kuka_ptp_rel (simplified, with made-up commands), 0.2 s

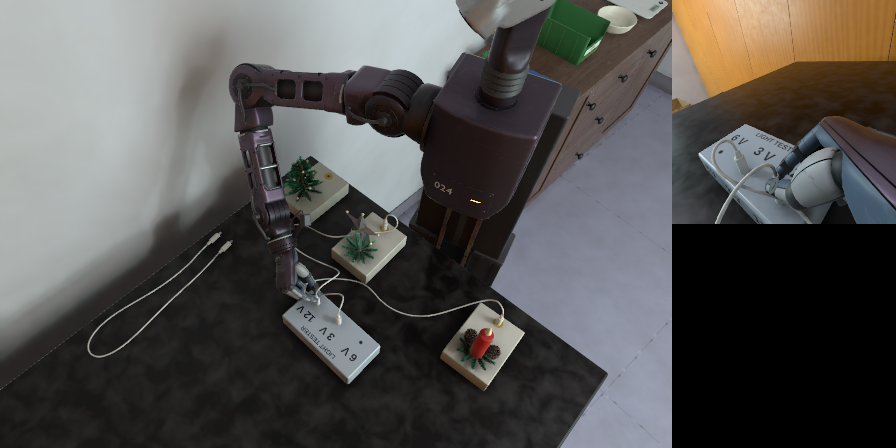R joints 4 81 -58 114 21 12 88, 315 -199 1072, -8 76 -65, 99 12 1, 0, tips 15 33 104, 13 47 106, 6 37 53, -8 36 47, -18 35 43. Torso joints 927. Base. Camera 735 93 2071, -50 -28 -82, -50 87 0

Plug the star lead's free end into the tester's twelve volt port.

PTP_REL {A1 0.17, A2 0.50, A3 0.08, A4 0.56, A5 0.14, A6 -0.19, A7 0.21}
